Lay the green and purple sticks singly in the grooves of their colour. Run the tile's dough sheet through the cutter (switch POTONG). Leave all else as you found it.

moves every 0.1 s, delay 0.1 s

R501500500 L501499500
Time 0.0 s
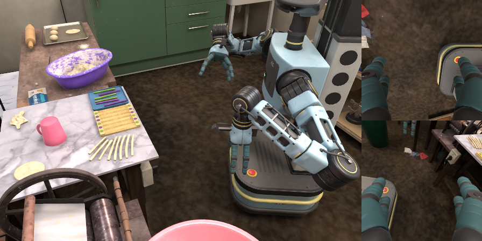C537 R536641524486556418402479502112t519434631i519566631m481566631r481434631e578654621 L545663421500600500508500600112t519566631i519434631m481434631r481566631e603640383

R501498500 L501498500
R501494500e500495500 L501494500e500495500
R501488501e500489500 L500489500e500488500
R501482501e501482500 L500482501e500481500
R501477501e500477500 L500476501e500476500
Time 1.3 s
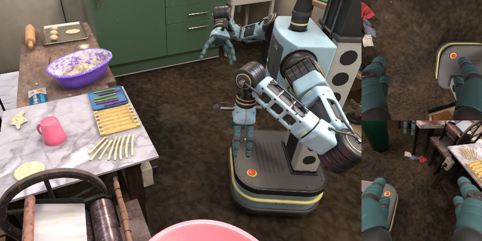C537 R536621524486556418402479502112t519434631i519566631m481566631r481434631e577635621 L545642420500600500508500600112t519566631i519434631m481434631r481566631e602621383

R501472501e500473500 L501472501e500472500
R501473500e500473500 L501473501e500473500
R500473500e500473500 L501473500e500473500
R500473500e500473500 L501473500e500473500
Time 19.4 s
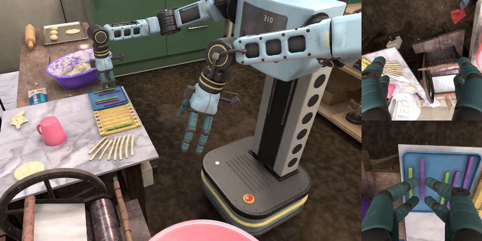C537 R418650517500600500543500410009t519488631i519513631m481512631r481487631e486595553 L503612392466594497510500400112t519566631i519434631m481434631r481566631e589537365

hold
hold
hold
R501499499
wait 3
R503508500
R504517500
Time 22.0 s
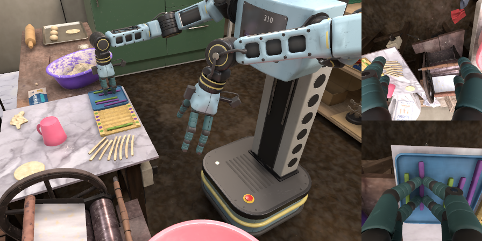C537 R419657517500600500543500410000t519494633i519508634m481507633r481492633e487598553 L503612392466594497510500400112t519566631i519434631m481434631r481566631e589537365

Rt500507497r500507497
hold
R501495500m500493497
R501486500
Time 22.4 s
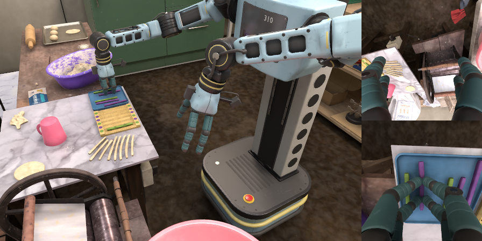C537 R419657517500600500543500410000t519494633i519508633m481507633r481493633e487598553 L503612392466594497510500400112t519566631i519434631m481434631r481566631e589537365

R503474496
R506464487r500507497
R512466471
R517477455500501500500
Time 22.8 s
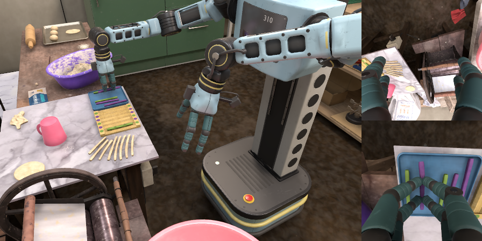C537 R419650515500600500543500410000t519494633i519508633m481507633r481493633e486596554 L503612392466594497510500400112t519566631i519434631m481434631r481566631e589537365

R522489442
R524496435
R525498433500502500500
R526499434e494505462
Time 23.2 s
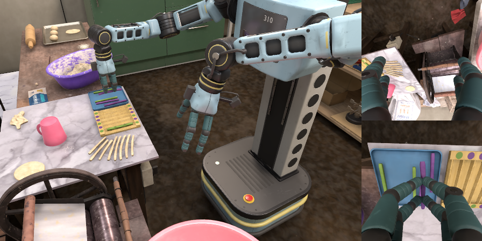C537 R425644498500600500542500409000t519494633i519508633m481507633r481493633e484597547 L503612392466594497510500400112t519566631i519434631m481434631r481566631e589537365

R525499435499502500500
R524499438
R522500444499501500500
R519503451499501500500
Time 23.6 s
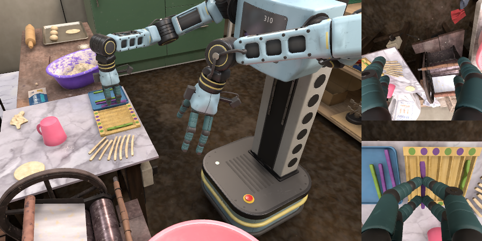C537 R433644476500600500540501408000t519494633i519508633m481507633r481493633e483599534 L503612392466594497510500400112t519566631i519434631m481434631r481566631e589537365

R514507464
R510512477
R505512489
hold
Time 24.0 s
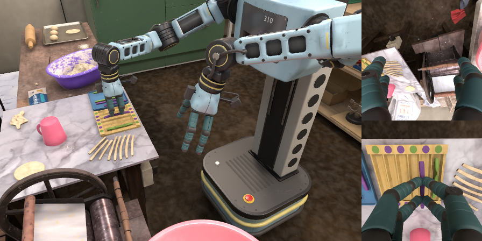C537 R438646462500600500539500408000t519494633i519508633m481507633r481493633e483600524 L503612392466594497510500400112t519566631i519434631m481434631r481566631e589537365

R501503499
R501501500500500500500
hold
hold
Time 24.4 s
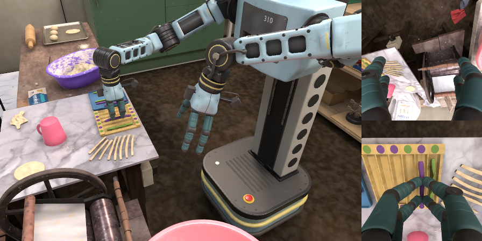C537 R439649461500600500539500408000t519494633i519508633m481507633r481493633e484600523 L503612392466594497510500400112t519566631i519434631m481434631r481566631e589537365

R501506501
R501513501
R501517501
R500515501
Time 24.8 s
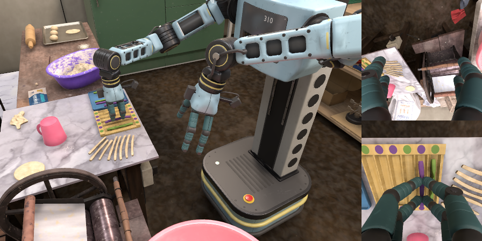C537 R439650461500600500539500408000t519494633i519508633m481507633r481493633e484601523 L503612392466594497510500400112t519566631i519434631m481434631r481566631e589537365

R500509501
hold
R501501500
hold
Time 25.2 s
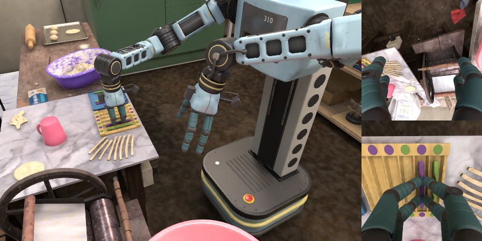C537 R439655461500600500539500408000t519494633i519508633m481507633r481493633e485602522 L503612392466594497510500400112t519566631i519434631m481434631r481566631e589537365

hold
Rt500505497i500491496m500494497r500506497
Rt500500498i500497497m500498498r500501498
Rt500495498i500503497m500503498r500496498
Rt500494499i500505498m500505499r500495499
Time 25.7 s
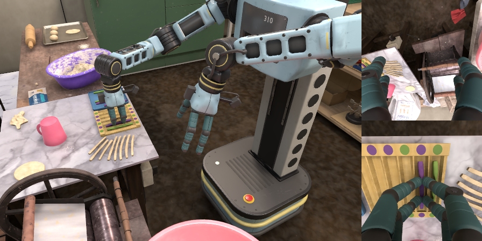C537 R439655461500600500539500408000t519493632i519508633m481507632r481492632e485602522 L503612392466594497510500400112t519566631i519434631m481434631r481566631e589537365

Rt500494499i500505498m500506499r500495499
Rt500497500i500504500m500504500
Ri500502500
hold
hold
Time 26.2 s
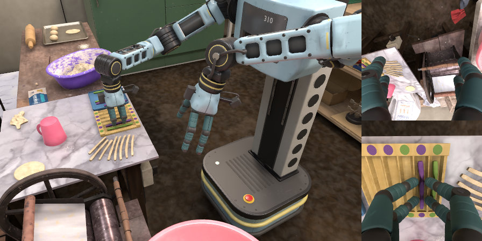C537 R439655461500600500539500408010t519487631i519513631m481513631r481487631e485602522 L503612392466594497510500400112t519566631i519434631m481434631r481566631e589537365

hold
R501494501
R500486501
R497477507
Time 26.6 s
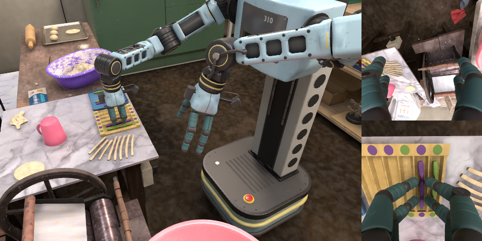C537 R439654461500600500539500408010t519487631i519513631m481513631r481487631e485602522 L503612392466594497510500400112t519566631i519434631m481434631r481566631e589537365

R492472518
R484475534
R477485548
R473494557
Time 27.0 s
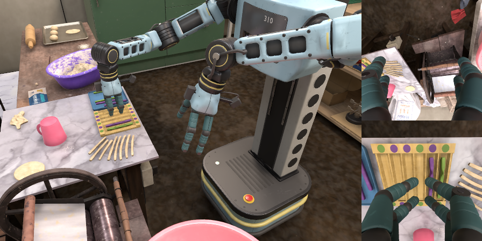C537 R435646467500600500539500408010t519487631i519513631m481513631r481487631e483600526 L503612392466594497510500400112t519566631i519434631m481434631r481566631e589537365

R471499561
R471501560500501500500
R472501558
R475502552
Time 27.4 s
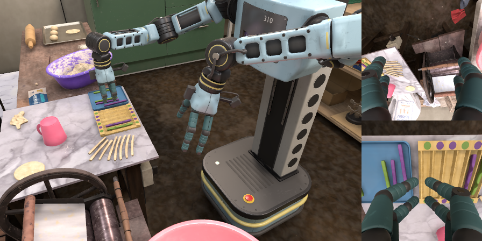C537 R426645487500600499539499408010t519487631i519513631m481513631r481487631e483598538 L503612392466594497510500400112t519566631i519434631m481434631r481566631e589537365

R479503545
R484506534
R490510523
R495511512
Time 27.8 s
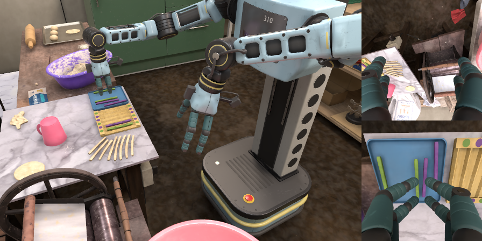C537 R419647502500600499539499408010t519487631i519513631m481513631r481487631e483596544 L503612392466594497510500400112t519566631i519434631m481434631r481566631e589537365

hold
hold
hold
hold
R501508501
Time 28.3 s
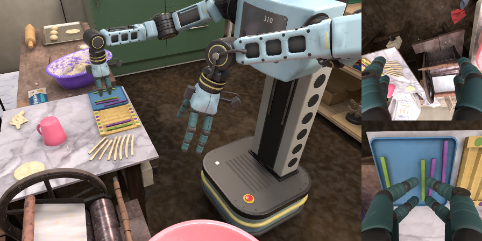C537 R418650504500600500539500408010t519487631i519513631m481513631r481487631e483596544 L503612392466594497510500400112t519566631i519434631m481434631r481566631e589537365

R501517501
R501522501
R501519500
R501512500
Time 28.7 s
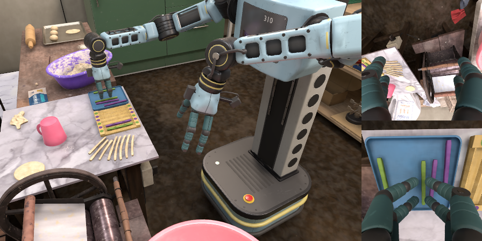C537 R418654504500600500539500408010t519487631i519513631m481513631r481487631e484598544 L503612392466594497510500400112t519566631i519434631m481434631r481566631e589537365

hold
hold
hold
R501500500t500504500i500496500m500496500r500504500
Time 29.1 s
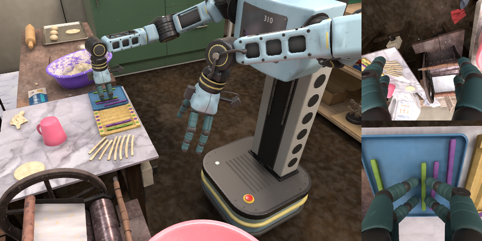C537 R418657504500600500539500408010t519487631i519513631m481512631r481487631e484598543 L503612392466594497510500400112t519566631i519434631m481434631r481566631e589537365

hold
Rt500505500m500496500r500504500
Rt500505500i500496500m500496500r500504500
Rt500505500i500496500m500496500r500504500
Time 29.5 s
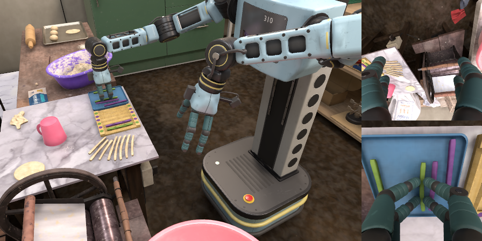C537 R418657504500600500539500408003t519491631i519510631m481509631r481490631e484599543 L503612392466594497510500400112t519566631i519434631m481434631r481566631e589537365

Rt500505500i500495500m500495500r500505500
Rt500506500i500495500m500495500r500505500
Rt500506499i500493499m500494499r500506499
Ri500492499m500493499r500507499
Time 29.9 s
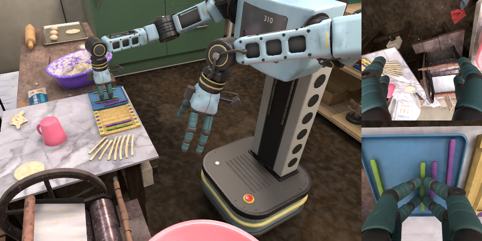C537 R418657504500600500539500408000t519494632i519509632m481507632r481492632e484598543 L503612392466594497510500400112t519566631i519434631m481434631r481566631e589537365

Ri500494498m500495498r500505498
Rt500506497i500492496m500493497r500507497
hold
R501499501
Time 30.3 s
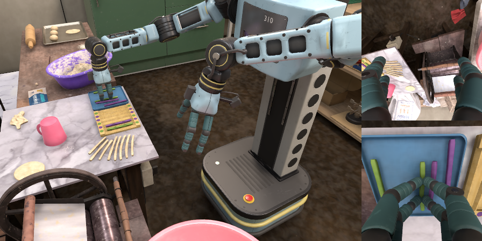C537 R418657504500600500539500408000t519495633i519509633m481507633r481492633e484598543 L503612392466594497510500400112t519566631i519434631m481434631r481566631e589537365

R501489501t500506498
R502478498
R507467487
R514463473i500491497
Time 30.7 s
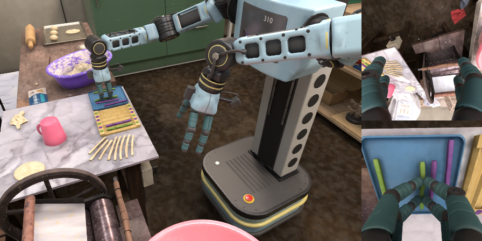C537 R418654504500600500539500408000t519496632i519510633m481507632r481493632e484598544 L503612392466594497510500400112t519566631i519434631m481434631r481566631e589537365

R523472456e495496486
R530484443
R534495437
R534499436
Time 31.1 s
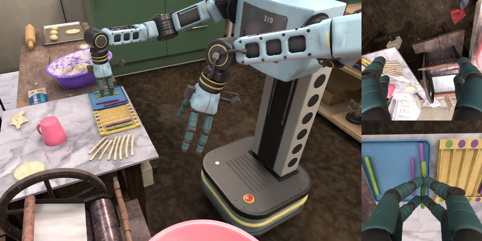C537 R424645492499600500539500408000t519496632i519510633m481507632r481493632e482596541 L503612392466594497510500400112t519566631i519434631m481434631r481566631e589537365

R530501442
R525503451
R518509467
R512514480
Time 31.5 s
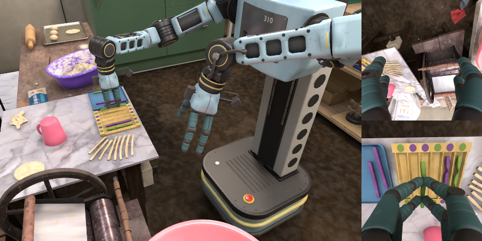C537 R434645472500600500539500408000t519496632i519510633m481507632r481493632e482599530 L503612392466594497510500400112t519566631i519434631m481434631r481566631e589537365

R506512491
hold
R501501500500499500500
hold
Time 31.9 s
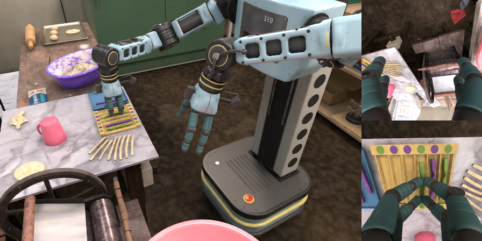C537 R436649466500600500539500408000t519496632i519510633m481507632r481493632e483600527 L503612392466594497510500400112t519566631i519434631m481434631r481566631e589537365

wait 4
R500500501
hold
hold
hold
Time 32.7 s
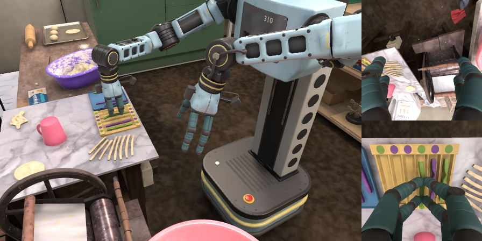C537 R436649466500600500539500408000t519496632i519510633m481507632r481493632e483600527 L503612392466594497510500400112t519566631i519434631m481434631r481566631e589537365

R501507501
R501513501
R500517501
R500515501
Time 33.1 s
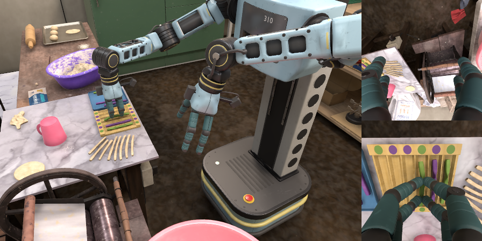C537 R436652467500600500539500408000t519496632i519510633m481507632r481493632e484601527 L503612392466594497510500400112t519566631i519434631m481434631r481566631e589537365

hold
R501504501
hold
hold
